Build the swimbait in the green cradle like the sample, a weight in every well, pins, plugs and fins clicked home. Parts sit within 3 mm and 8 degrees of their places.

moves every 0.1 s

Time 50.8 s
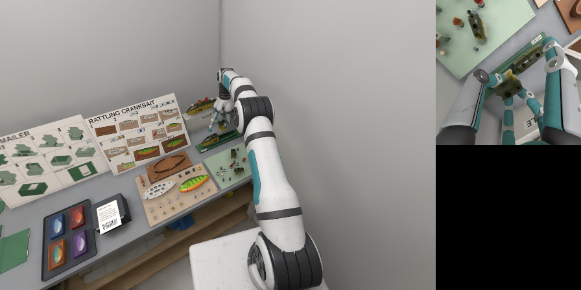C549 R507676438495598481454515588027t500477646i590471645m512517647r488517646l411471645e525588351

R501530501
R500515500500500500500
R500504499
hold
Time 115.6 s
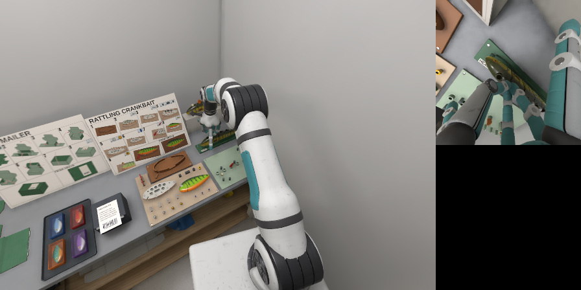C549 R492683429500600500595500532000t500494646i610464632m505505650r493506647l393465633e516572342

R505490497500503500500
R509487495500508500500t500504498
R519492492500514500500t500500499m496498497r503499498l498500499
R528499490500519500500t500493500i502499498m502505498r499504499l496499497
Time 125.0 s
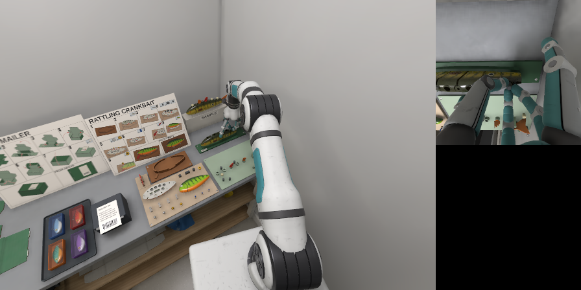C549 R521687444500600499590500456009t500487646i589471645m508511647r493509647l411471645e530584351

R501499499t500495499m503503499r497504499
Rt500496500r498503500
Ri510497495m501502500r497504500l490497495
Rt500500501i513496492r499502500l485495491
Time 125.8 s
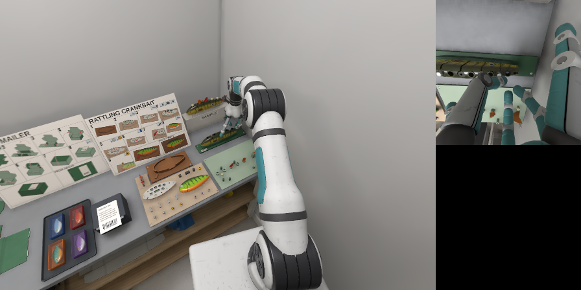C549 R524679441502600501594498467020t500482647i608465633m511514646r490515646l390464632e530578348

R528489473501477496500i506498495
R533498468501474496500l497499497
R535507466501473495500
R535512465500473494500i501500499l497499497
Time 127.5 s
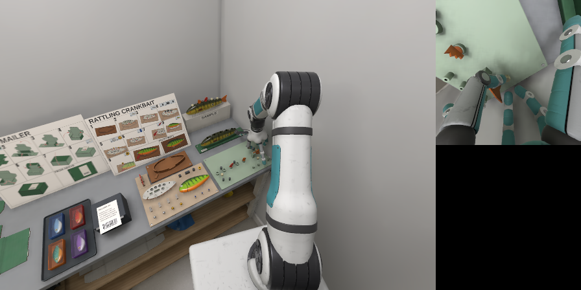C549 R553694414515599508586483547024t500480647i613463629m512516646r488516647l388464630e540560336

R500512499
R500510499
R500506499
R500503499
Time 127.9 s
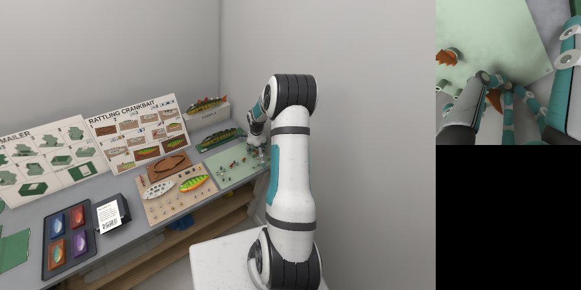C549 R553698414515598508586483547024t500480647i613463629m512516646r488516647l388464630e540563338

hold
R501500499t500501500m499499500r501498500l499500499
Rt500504500m497497500r503496500
Rt500504500r503496500
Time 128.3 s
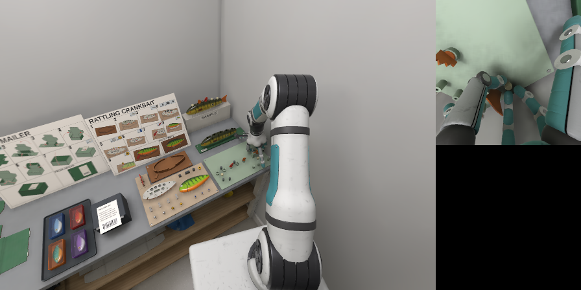C549 R553699414515598509586483547019t500483646i613463629m510515646r490514647l389464631e540563338

Rt500504500m497496500r503496500
Rt500504500m498496500r503495500
Rt500504500m498496500r503495500
Rt500501500m497496500r504495499
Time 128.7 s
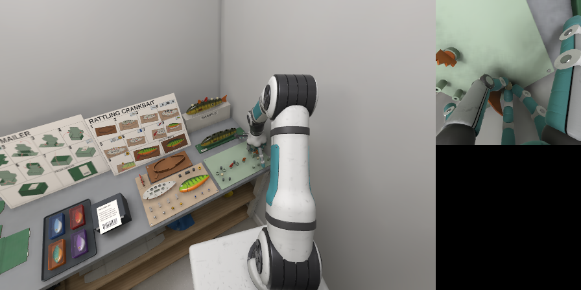C549 R553699414515598509586483547011t500486647i613463629m509511647r492510648l390464632e540563338

Rt500502498i499500501m498498498r502497497
Rt500506496i496501504m496496496r504495496l500500499
Rt500510494i494502505m495494495r505494495l504501503
Ri494502505l506502505
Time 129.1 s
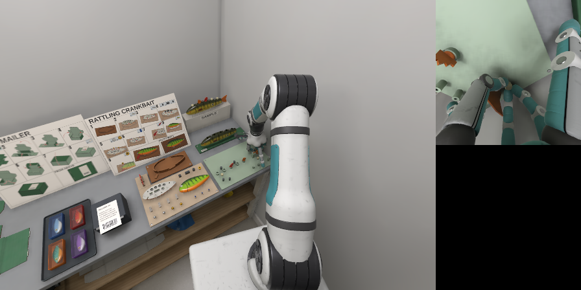C549 R553699414515598509586483547009t500487646i608465633m508511646r493509647l395466636e540563338

Ri494502505l505502504
Ri494502505l503501502
Ri494502505
Ri494502504
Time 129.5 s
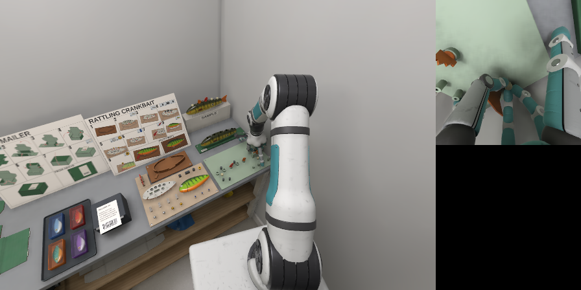C549 R553699414515598509586483547009t500487646i602467638m508511646r493509647l402468642e540563338

R500497500i495502503l498499499
R498486501500503500500
R495474504500507501500i495501503
R486469512500514501500i495502503
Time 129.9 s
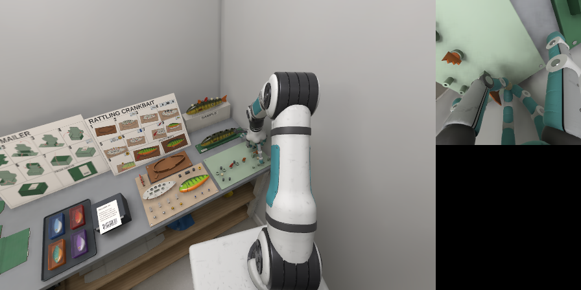C549 R551692415515599507590483540009t500487646i596469642m508511646r493509647l400468640e539561336

R477471522499521501500
R470478529499524501500
R467485532500526501500i498501501l501500500
R465490533500527500500
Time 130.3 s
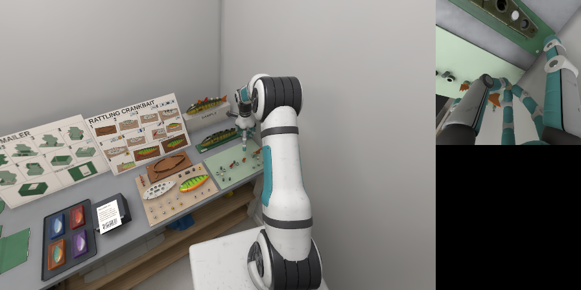C549 R538683428516599501599484505009t500487646i593470644m508511646r493509647l401468640e534565340

R465494533500527500500i498500501l502501501
R466498531500527500500l504502503
R470501528500526499500l505502503
R478504521500521499500
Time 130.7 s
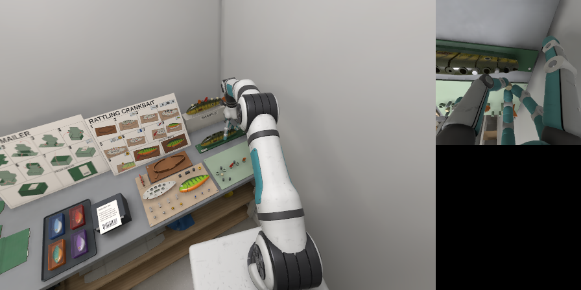C549 R525683440516599494594483470009t500487646i591470645m508511646r493509647l404469643e527583350

R486506514501515499500l501500500
R494503506501508500500l501500500
Rl502501501
hold
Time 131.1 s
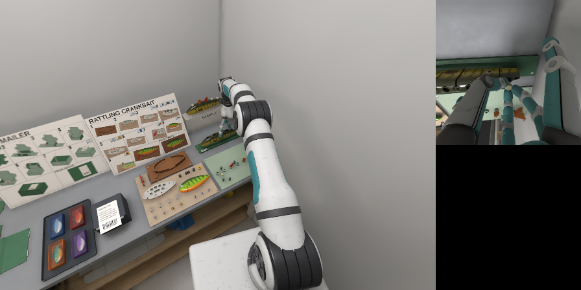C549 R521685444515599492588483457009t500487646i591470645m508511646r493509647l408470644e525591353

Rm496493496l503501501
R501500500
R501502500
R501503500
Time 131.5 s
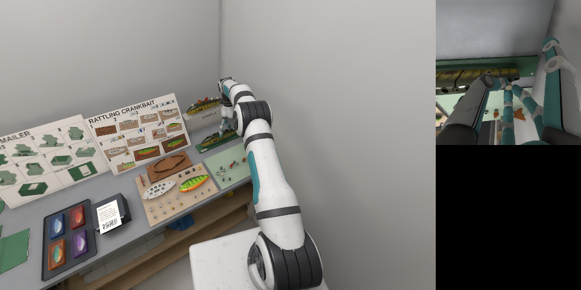C549 R521685444515599492589483457009t500487646i591470645m508510646r493509646l410471645e525591353

R501503499
R501503499
R501503499
R501502499
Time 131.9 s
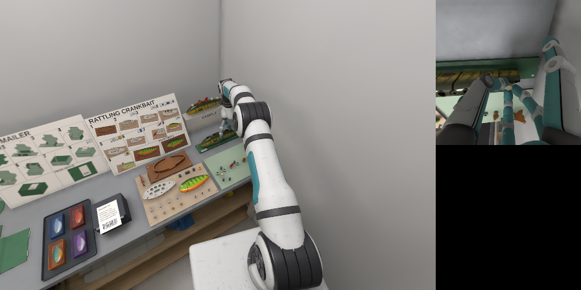C549 R521687444515599492589483457009t500487646i591470645m508510646r493509646l410471645e525592353

hold
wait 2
Rt500504498m497497498r503497498
Rt500499500m500499500r500499500
Rm501500500r500501500
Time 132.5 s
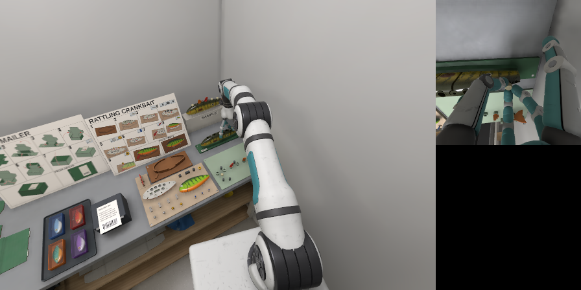C549 R521687444515599492589483457011t500486646i591470645m508511646r493510647l410471645e525592353

Rm501501500r500501500
Rt500500499r499501499
Rt500499500m501501500
Rt500497500m502502500r498502500
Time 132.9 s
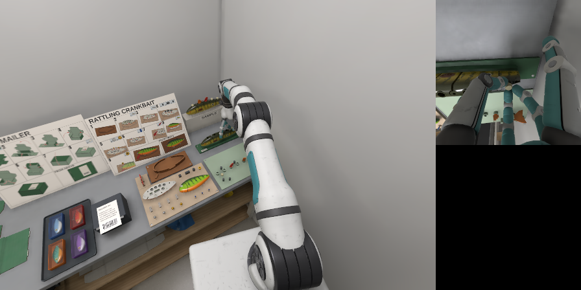C549 R521687444515599492589483457013t500485646i591470645m509512647r492511647l410471645e525592353

hold
Rt500499500i503499499m501502500r499502500l497499499
Ri512496493r498503500l488496493
R501495499501498502500t500499501i512496492m500501500l484495490
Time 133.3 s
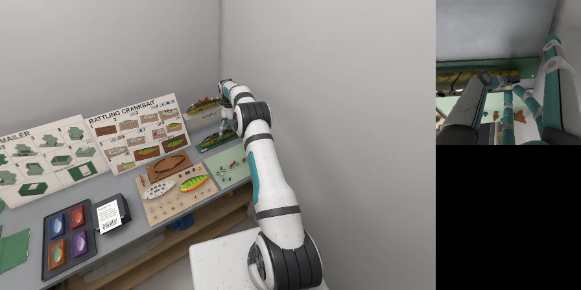C549 R521687444515599492589483457018t500483646i596469643m511514647r490513646l406470643e525592353

R501488499502494506500i509497494r499502500l485495490
R502486499503491509500t500502500i513496489m497498500r503497500l487496490
R502491499504488511500t500505500m497496500
R502497499504490509500t500505500m497496500r503496500
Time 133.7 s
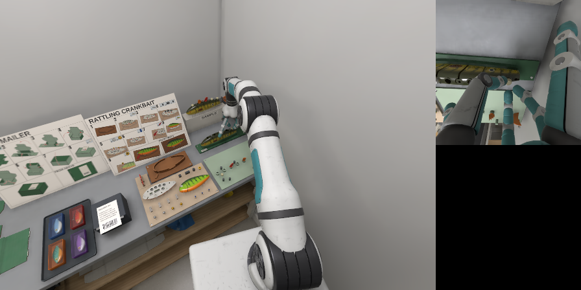C549 R521683445504600498595495468015t500484646i610464632m509513647r491513647l389464631e529584351

Rt500505500m497496500r503496500l498499498
R501499499501499502500t500505500m497496500r503496500
R500499499500500501500t500505500m497496500r503495500
Rt500505500m496495500r504495500
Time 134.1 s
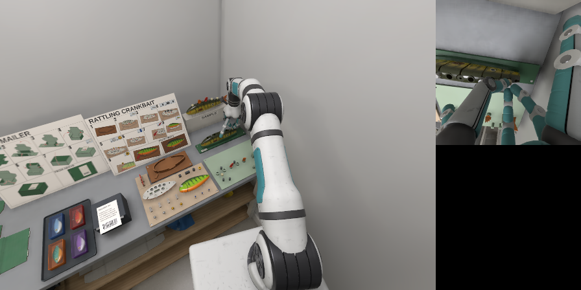C549 R521683445500600500596500472005t500491647i613463629m507509647r493509648l388463629e530582350

Rt500505500m495494502r505494502
R501501499t500505497i499500501m495494497r505494497l501500501
R501504499t500518488i495502504m486484486r514483487l504501504
R501507499t500524483i494502505m482479482r518478482l506502505
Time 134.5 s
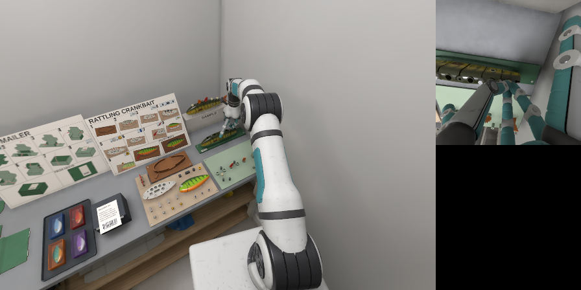C549 R521684445500600500596500472000t500495646i612464630m506504649r494504649l388463630e530583350

R500509499t500516490i494502505m486485489r514485489l506502505
R500513499t500508495i494502505m491491494r510491494l506502505
R500518499t500502498i494502505m495497497r505497497l506502505
R500520499t500501499i494502504m496498498r505498498l506502505
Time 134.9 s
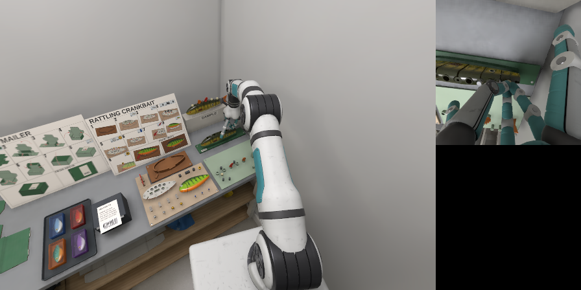C549 R521685446500600501596500472000t500494646i604466636m506504649r494503649l396466637e530584352

R500521499t500502498i494502504m496499498r505499498
R499521499l499500499
Rt500503498i499500501l496499497
Ri501500499m496500499l495499496
Ri502499499r505500499
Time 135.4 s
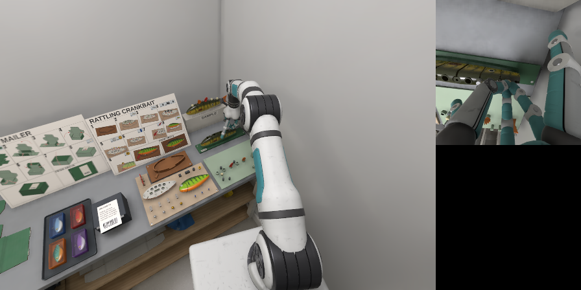C549 R521685446500600501596500472000t500493646i599468640m506503648r494503649l397467638e529585353

Rt500502498l496499497
R499518499m496501499
R499512499i500500499r504501499
R499507500i501500499
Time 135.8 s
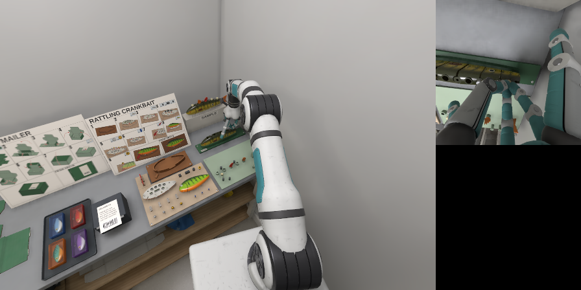C549 R521685446500600500596500472000t500493645i600467639m506504648r494504649l394466636e530584352

R499502500i501500499r504500499
R501496497500498500500m497500499
R505491493501495498500
R513488485503492496500t500501500i501500499m497500499r503500499l499499499
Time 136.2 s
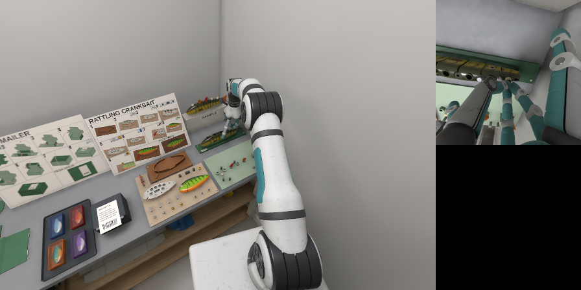C549 R523683443502600501597498477000t500493645i601467638m507505649r494505649l394466635e530581349

R523490474504488494500t500495501i505498496m500504499r500504499l497499497
R532495465504485492500t500489501i509497493m504509498r496509498l496499496
R537499461503483490500t500489501i510497492m505510499r495511499l494498494
R539501459502482489500i506498495r496508499l492497493
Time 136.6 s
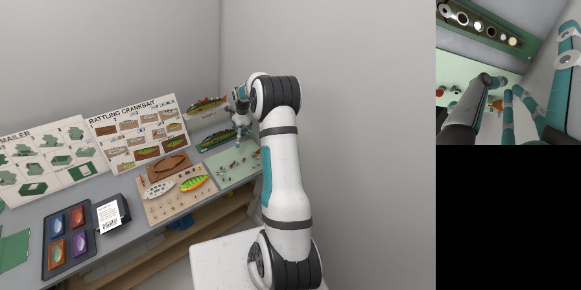C549 R535681431512599508599488496014t500484646i609465632m509512647r491511647l393466635e533565340

R540503457501483489500i504499497m502504500
R539504457501484489500t500500501r499501499
R539505458501484489500t500501500m499500499l497499497
R538506459500483488500t500501500m499499500r501499500
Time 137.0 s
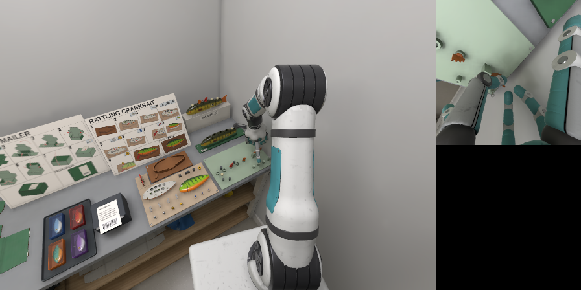C549 R554683410527595516592470524021t500482647i613463629m511515647r489515647l388463630e537553329

R537508460499484488500
R531509467499486489500
R522509476499489491500
R512507486499493494500r500499500
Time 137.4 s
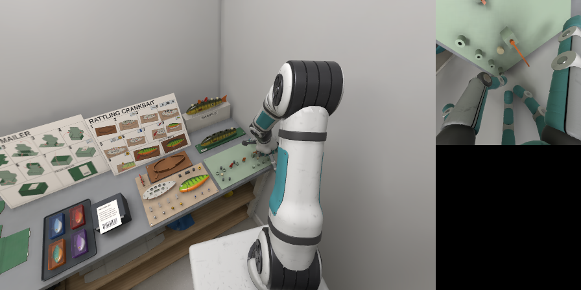C549 R566687398537591521580458542019t500483646i613463629m510515647r490514647l388463630e540549324

R505503494500497497500t500501500m500499499
hold
hold
R500507500
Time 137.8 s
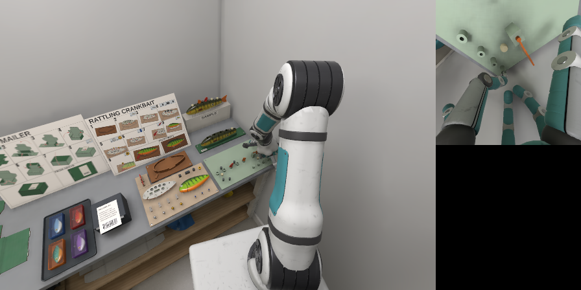C549 R567688397538590522579456543018t500484646i613463629m510514646r490514647l388463630e540549324

R500514500
R501514500
R501510499
R500506498
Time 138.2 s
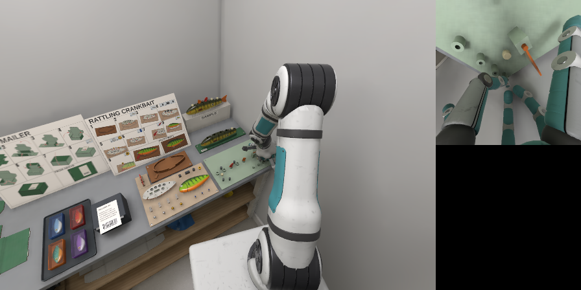C549 R567694397538590521579456543018t500484646i613463629m510514646r490514647l388463630e540552328

R500503499
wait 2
Rt500501500m499499500r502498499l499500499
Rt500505500m497497500r504495499
hold
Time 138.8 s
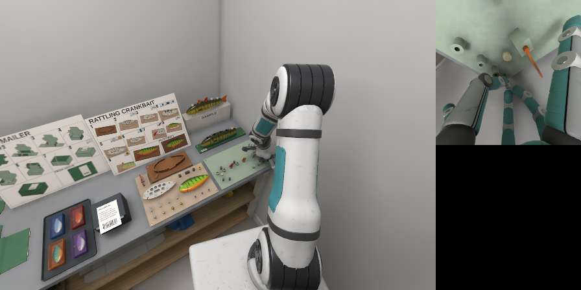C549 R567694397538590521579456543014t500485647i613463629m509513646r491512647l389464631e540552328

Rt500505500m497496500r503496500
Rt500501500m498496500r503496500
Rm497496500r500501500
R501500499t500502499m499499499r501499499
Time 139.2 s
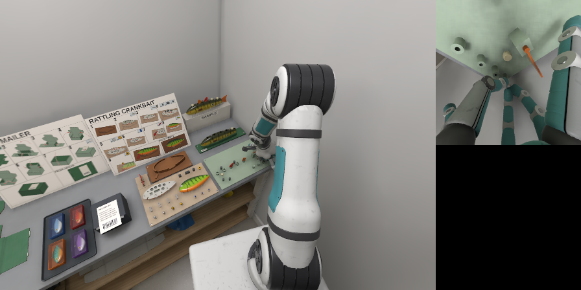C549 R567694397538590521579456543008t500487647i613463629m507509647r493510648l389464631e540552328

Rt500506497i499500501m498497497r503496497l499500499
Rt500509495i496501504m497495496r505493496l502501502
Rt500508496i493502507m496495497l506502505
Ri493502506l507502506
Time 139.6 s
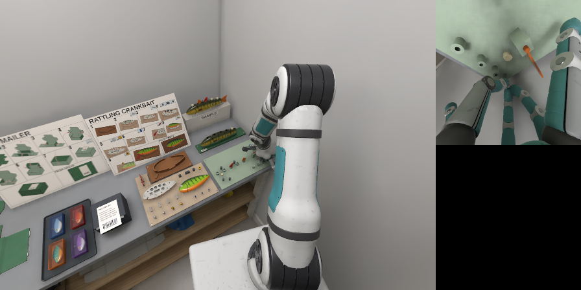C549 R567694397538590521579456543006t500489646i610464632m507509646r493509647l392465633e540552328

Ri492502506l507502505
Ri494502505l506502504
hold
Ri499500500l506502504
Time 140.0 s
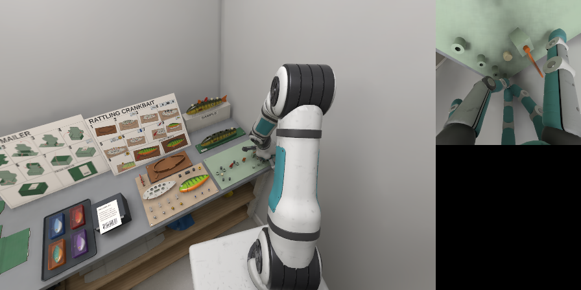C549 R567694397538590521579456543006t500489647i600467640m507509647r493509647l399467639e540552328

Rl507502504
R501498499i499501501
R501496499i495502503l504501502
R501494500i496502503l504501502
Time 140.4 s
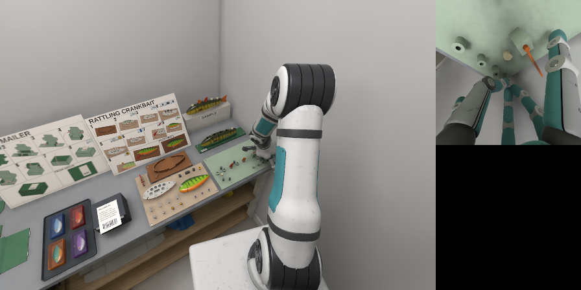C549 R567694397538590521579456543006t500489647i598468641m507509647r493509647l406470643e540552328

R500492500i499500501
R500492500i499500500l503501501
R500493499i501500499l502501501
R501493499
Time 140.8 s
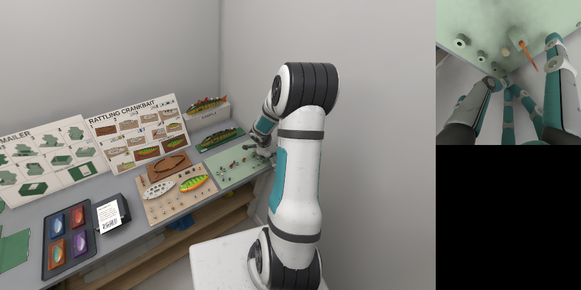C549 R567691397538590521579456543006t500489647i596469643m507509647r493509647l410471645e540550326

R501493499i498501501l501500500
R500491499
R500489500
R498487500i497501501
